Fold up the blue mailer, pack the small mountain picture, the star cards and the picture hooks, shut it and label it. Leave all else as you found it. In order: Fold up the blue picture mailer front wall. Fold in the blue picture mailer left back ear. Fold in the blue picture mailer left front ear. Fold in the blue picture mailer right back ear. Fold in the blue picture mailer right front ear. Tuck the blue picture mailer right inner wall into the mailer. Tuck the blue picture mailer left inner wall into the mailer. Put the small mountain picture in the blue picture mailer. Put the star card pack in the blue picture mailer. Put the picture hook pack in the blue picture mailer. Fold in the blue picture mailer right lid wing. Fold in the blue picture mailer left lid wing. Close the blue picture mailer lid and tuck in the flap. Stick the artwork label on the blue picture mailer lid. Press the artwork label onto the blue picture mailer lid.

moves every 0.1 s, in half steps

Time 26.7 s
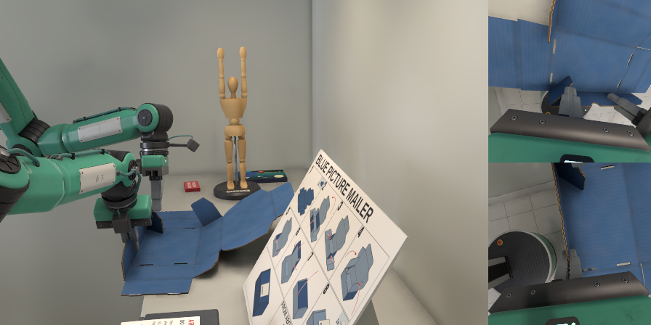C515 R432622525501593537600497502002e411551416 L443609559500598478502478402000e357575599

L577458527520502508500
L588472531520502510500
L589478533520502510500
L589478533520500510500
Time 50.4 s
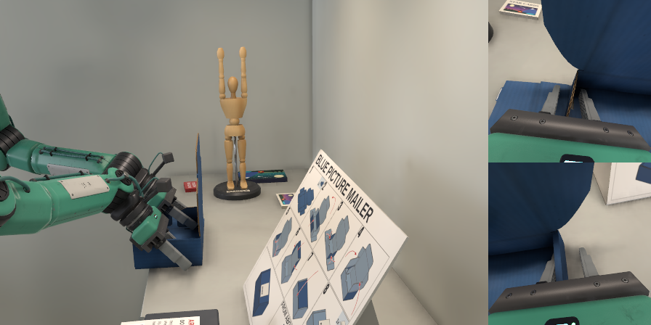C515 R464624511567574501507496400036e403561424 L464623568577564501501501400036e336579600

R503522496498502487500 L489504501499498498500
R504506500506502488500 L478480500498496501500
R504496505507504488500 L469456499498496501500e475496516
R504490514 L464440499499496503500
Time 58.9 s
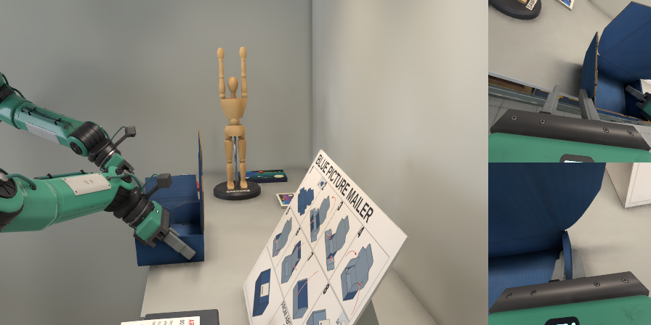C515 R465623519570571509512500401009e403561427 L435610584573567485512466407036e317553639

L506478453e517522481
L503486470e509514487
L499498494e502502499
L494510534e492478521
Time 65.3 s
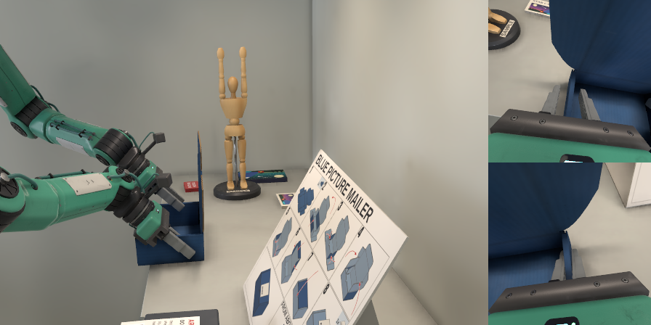C515 R465623520569571509512500401009e403561427 L453610572570571509512500401036e346563626

L424418503500502509500e475464550
R506508493 L425422505500508518500e490452558
R509504496 L430424502502518523500
R514504491 L447434490505532529500
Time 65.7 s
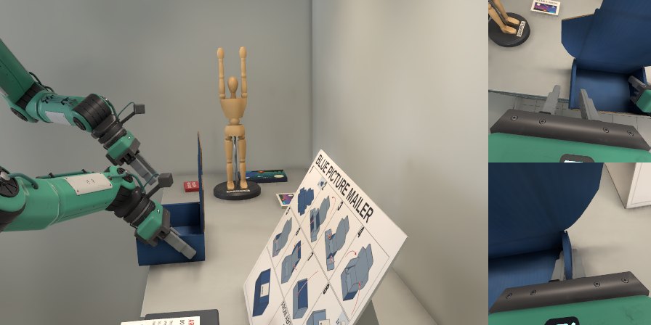C515 R466623520569571508512500401009e404561428 L438594572560580504503502400036e342554638

R517504485 L463448482507538530500
R523504474501502497500 L480470485505526520500
R529504464
R535504457501502497500 L496498497
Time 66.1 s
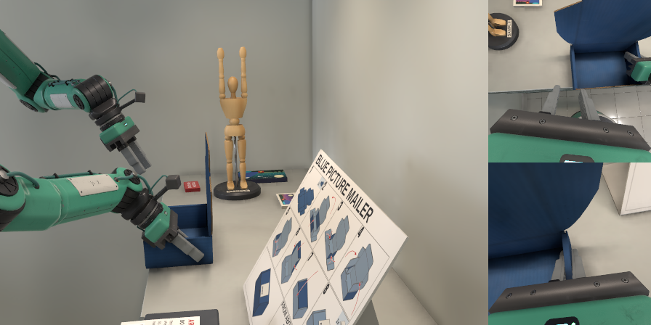C515 R471623515570571508511500401009e404560425 L435589570551586497488504401036e347548642

R538504455501502497500e510486480
R539504457499502498500
R537504460499502498500
R525504468
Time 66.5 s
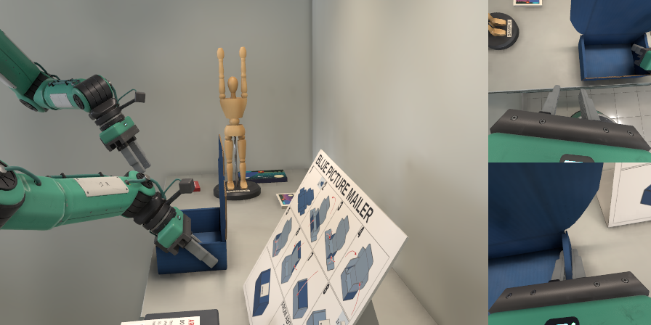C515 R478623508570571507510500401009e406557421 L435589570551586497488504401036e347547642

R516504477
R509502487
hold
hold
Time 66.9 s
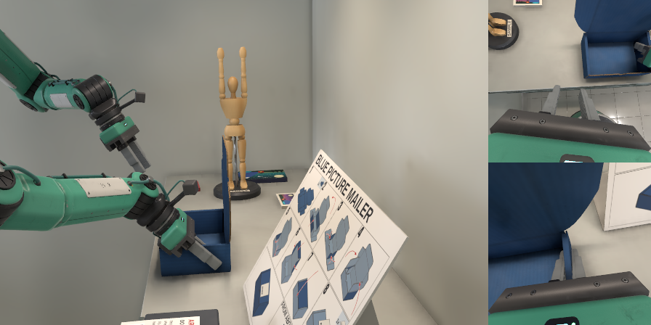C515 R480623506570571507510500400009e407556420 L435589570550586497488504401036e347547642

hold
hold
Le487524482
L500498496e471550463
Le463562449
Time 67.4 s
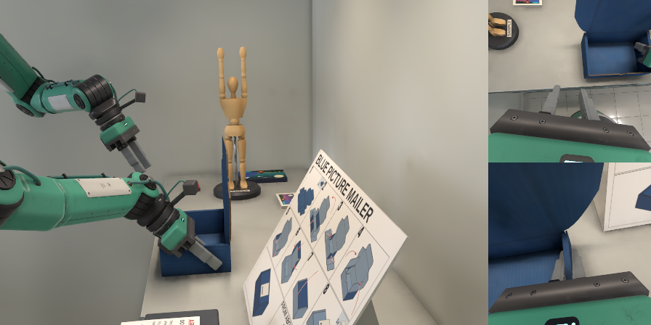C515 R480623506570571507510500400009e407556420 L435589570550586497488504401036e344552639

L499498498e462564443
Le461564437
Le462562429
Le465558421
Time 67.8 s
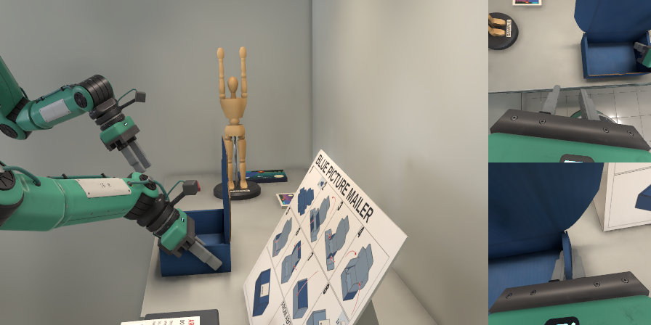C515 R480623506570571507510499400009e407557420 L435589570550586497487504401036e335565626

Le466556414
Le470552410
Le474548404
Le478542402
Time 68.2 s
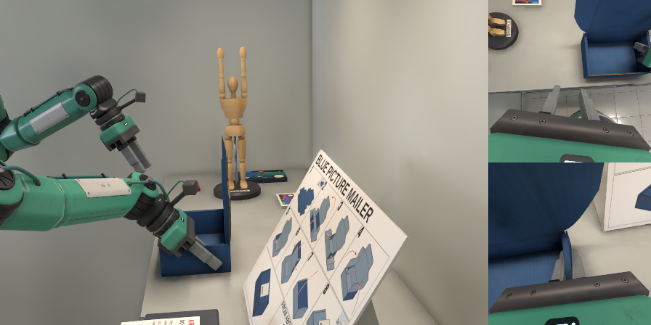C515 R480623506570571507510499400009e407556420 L435589570550586497487504401036e328577607

Le487526431
hold
hold
hold
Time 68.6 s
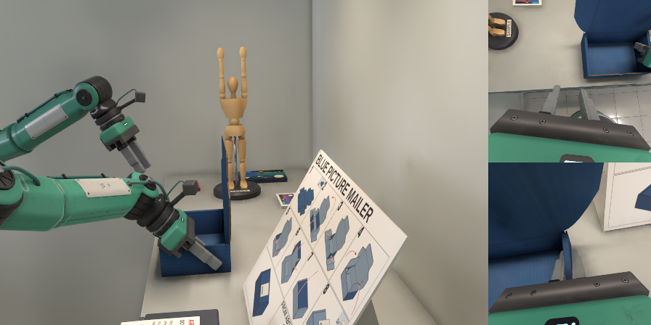C515 R480623506570571507510500400009e407556420 L435589570550586497488504401036e326580598

R499504498500502500527 L499500498500500500540
L499500498500500500540
L497498499500500500540
R500502500501500497500 L498498501500500500540
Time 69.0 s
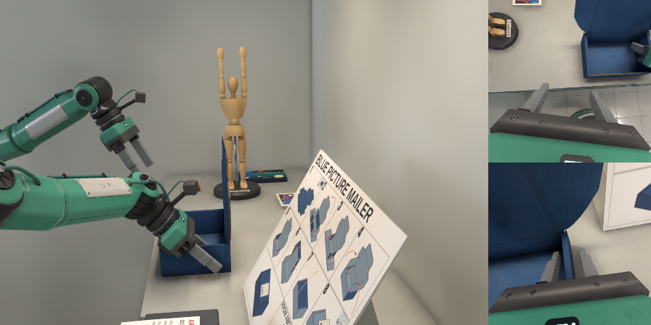C515 R480623505570572506509499400036e407556420 L435589570550586497488504401086e326580598

R500502500 L500498500500500500524
hold
R490490498 L493500517
R471464496 L479500559500494500500
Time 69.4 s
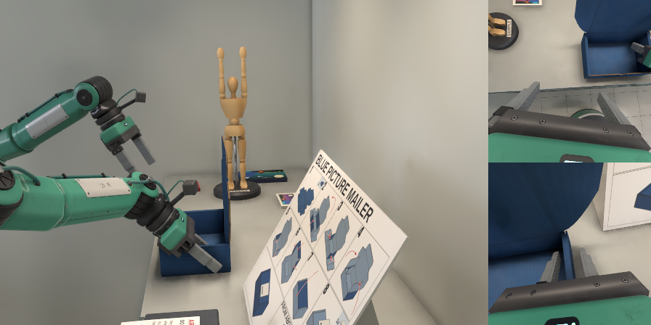C515 R479623505570571506509500400036e406556419 L434589572550586498488504401110e325579599

R456440496e500490467 L469500592498490501500
R451428495500500500500 L462500602498490501500
R447428490500500504500 L464500601498490501500e450476539
R440428482501500511500 L467500602499490503500e455476535
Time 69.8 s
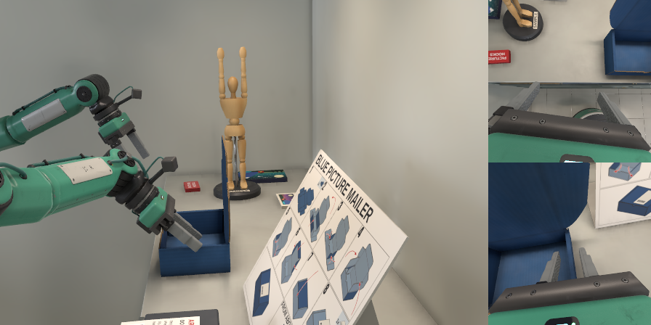C515 R469609504569572506510500400036e406554412 L428589592550587500495503400110e314575608

R437434470504498514500 L468502601501490502500
R434446454512496516500 L468502601500490500500
R430458440519492517500 L466500600498490501500
R430464432524490517500e457458390 L464500601499490503500
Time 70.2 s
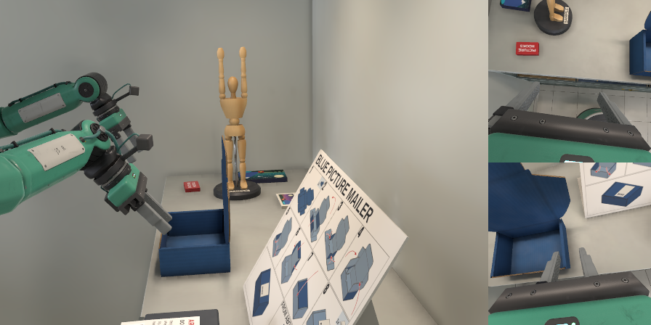C515 R455598495560579514512509401036e401550396 L421590615549587502502501400110e304569616

R433468428526490517500e450448384 L466500600501488502500
R433472428528490518500e439440385 L468502600500488500500
R433472428528490518500 L468500600500490500500
R433470428527490516500 L465500603499490503500
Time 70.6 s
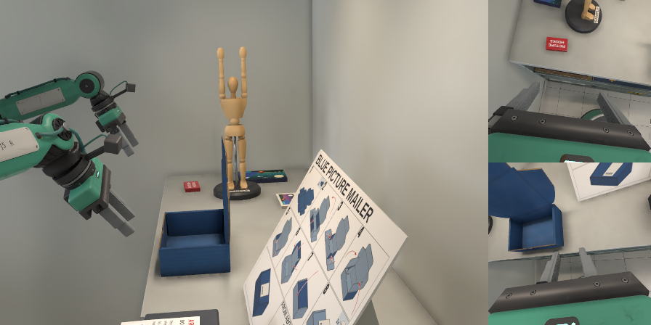C515 R441591480548581534517530406036e389537372 L414590636548588505510501400110e297563621

R444474443522490514500 L465502603499490503500
R470486470512494507500 L467502602498490501500e489486514
L475500583500492500500
L487502542
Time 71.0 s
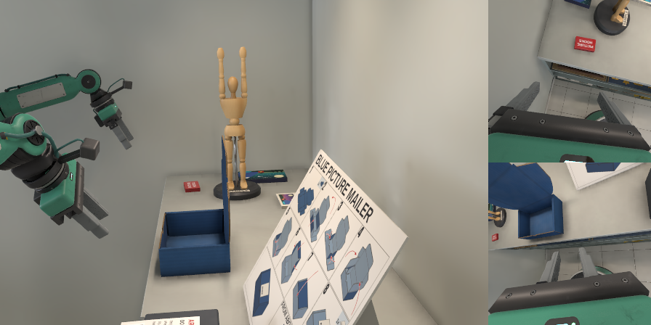C515 R434588472542579545519540410036e381528361 L407591657547588507516499401110e294559625

L494500512
hold
R496498497 L498496496500498500500
L498498496
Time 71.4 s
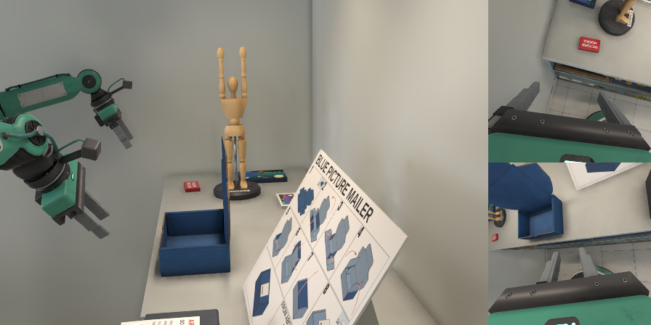C515 R434588472542579544519540410036e381528361 L407591659546588508517500401110e294559625

hold
hold
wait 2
R496500497
hold
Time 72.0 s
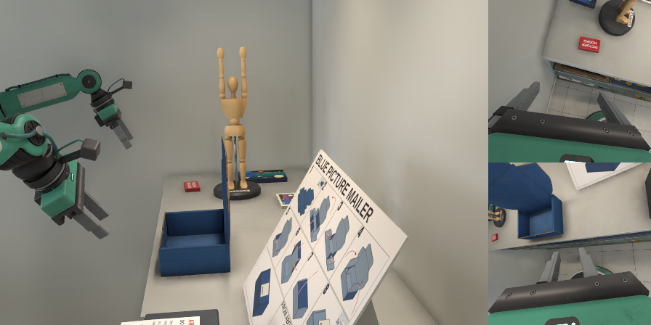C515 R434588472542579544519540410036e381528361 L407591659546588508517500402110e294559625

hold
hold
B503501498
B514504492
B529508484
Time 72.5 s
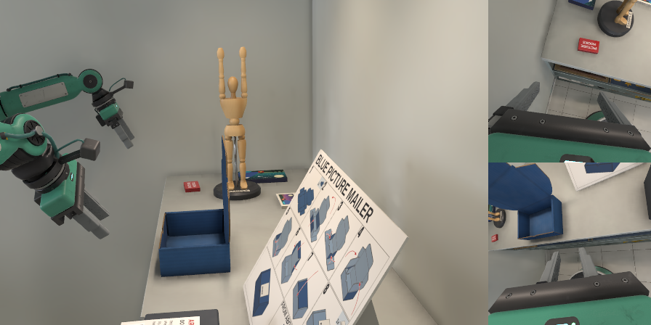C515 R435588471542579544518540410036e381528361 L409590658547588508517500401110e298559626

B543512478
B550514474
B549514474
B542512477
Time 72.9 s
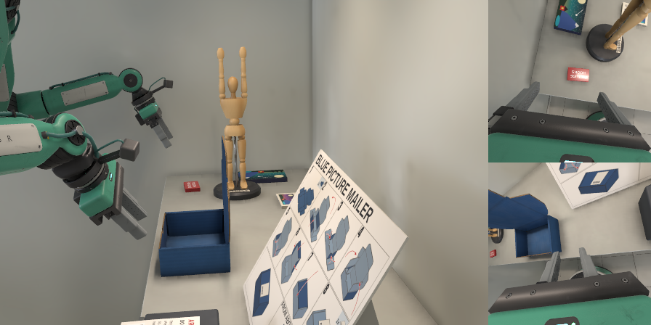C515 R453589471545580541511540409036e390528364 L441592659546588504509500400110e326559634

B529509484
B514504492
hold
hold
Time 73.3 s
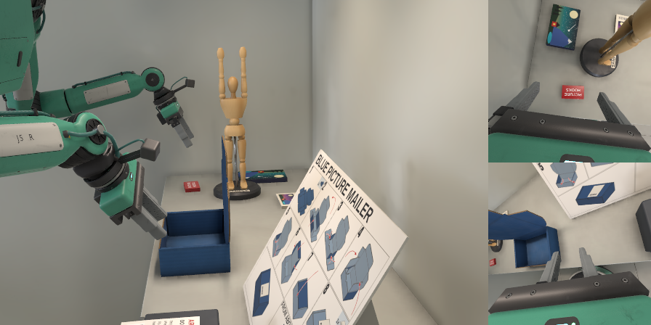C515 R459588470546580539508540409036e393527365 L453591658547588503506500400110e337559637

R499498498
hold
hold
hold
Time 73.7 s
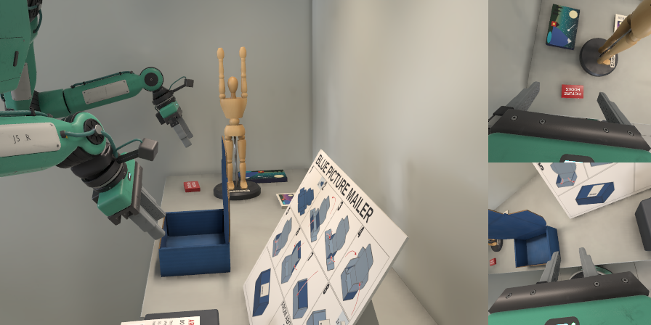C515 R459588469546579539508540409036e393528365 L453591658547588503506500400110e337559637

hold
hold
hold
L533512522
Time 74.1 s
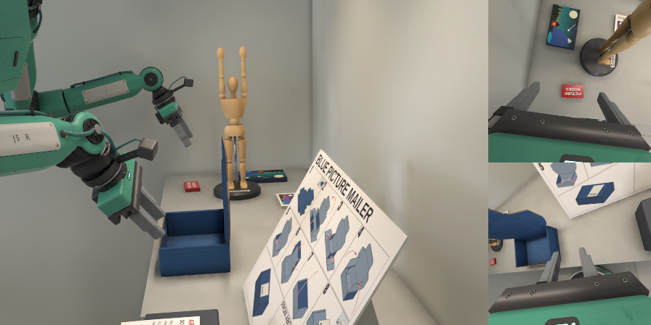C515 R459588469546579539509540409036e393527365 L452591658547588503506500400110e337559637

L566526546500498500500
L582530552
L581528544
L579522531
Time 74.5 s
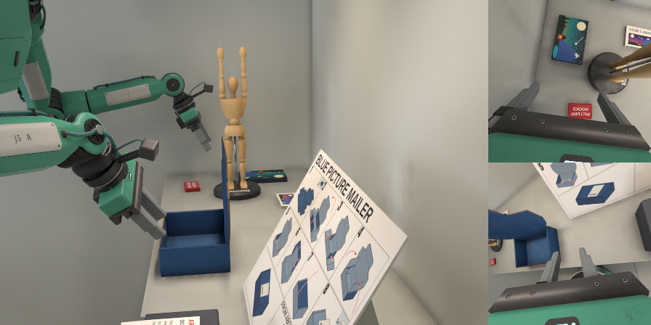C515 R459588470546579539508540409036e393528365 L466597667546588503507499400110e353559641

L580518519
L579516513
L580516511
L579516509
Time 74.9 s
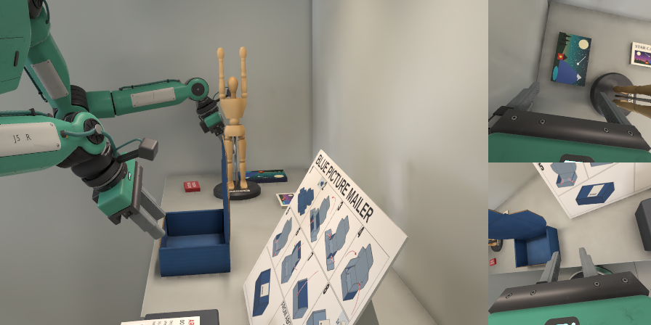C515 R459588469546579539509540409036e393527365 L486602672547588503507499400110e371559642

L574514507
L546508503
hold
hold
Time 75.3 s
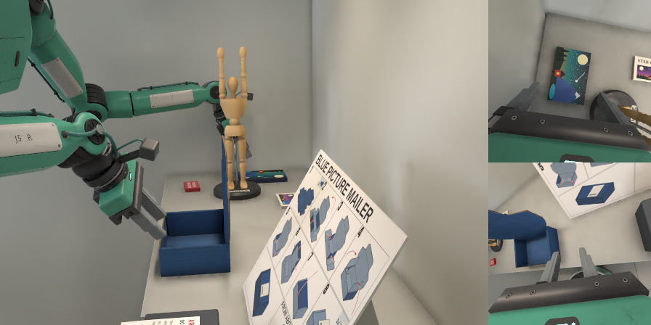C515 R459588470546579539508540409036e393527365 L496604673546589503507500400110e382558641

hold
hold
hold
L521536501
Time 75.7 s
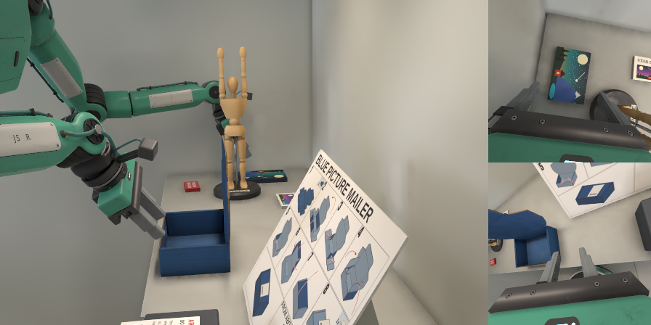C515 R459588469546579539508540409036e393527365 L496604673547588503507500400110e382558641

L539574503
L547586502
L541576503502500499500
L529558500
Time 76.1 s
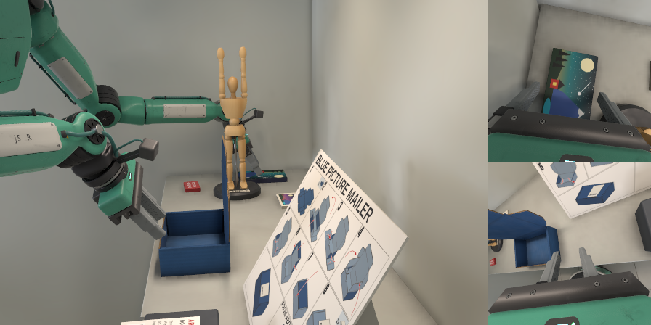C515 R459588470546579539508540409036e393527365 L505621674547588503507500400110e395559635

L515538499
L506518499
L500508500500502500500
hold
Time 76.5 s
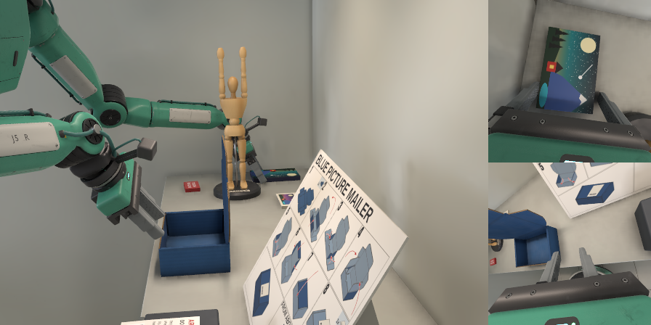C515 R459588469546579540509540409036e393527365 L507625674547588504507500400110e399559633

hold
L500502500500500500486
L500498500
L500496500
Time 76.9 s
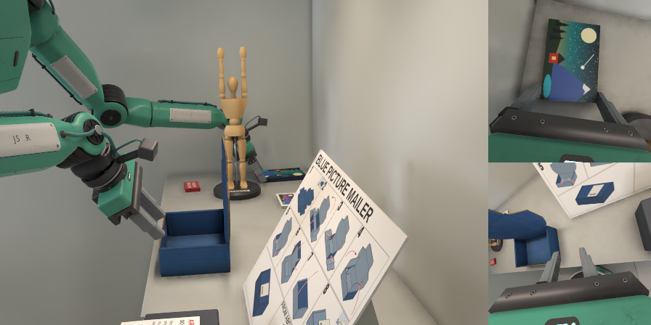C515 R459588469546579540509540409036e393528365 L508625674547588504507500400101e399559633

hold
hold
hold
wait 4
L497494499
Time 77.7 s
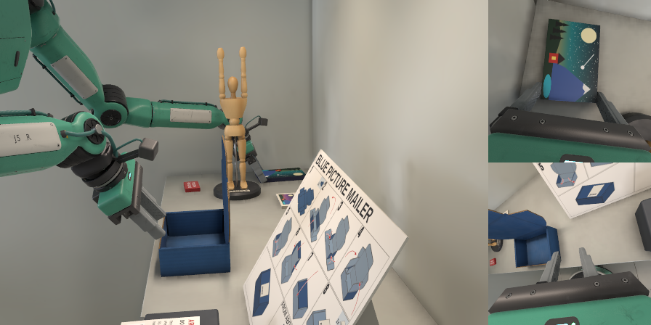C515 R459588469546579539509540409036e393527365 L508625674547588504507500400101e399559633

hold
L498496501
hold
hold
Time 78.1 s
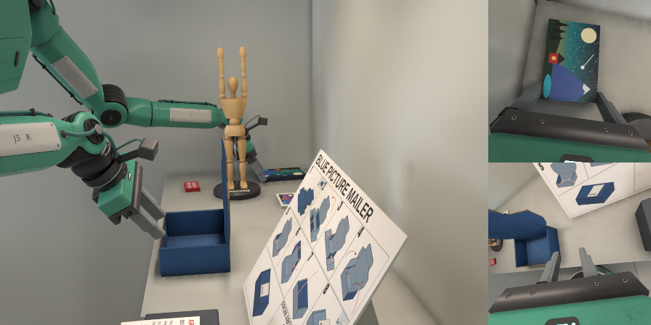C515 R459588469546579539509540409036e393527365 L508625674547588503507500400101e398559633

L496466497
L490436498
L475420499
L457424494
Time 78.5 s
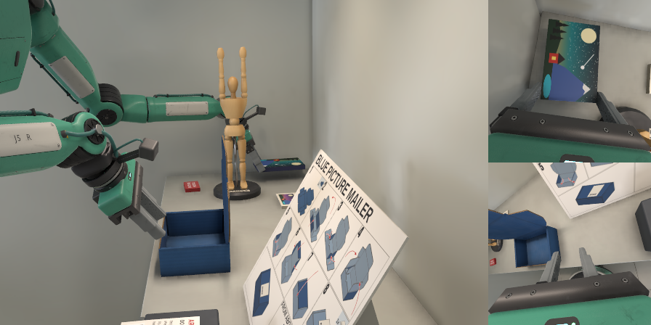C515 R459588470546579539509540409036e393527365 L505614674547588504507501400101e393558637

L432440492e425508520
L408460493
L394480491
L388490489
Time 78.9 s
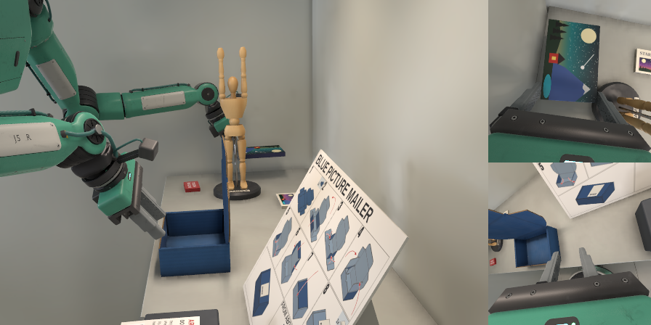C515 R459588470546579539509540409036e393527365 L488605672547588504507501400101e373560641

L387494490
L389494491
L389494486e396500485
L391494476
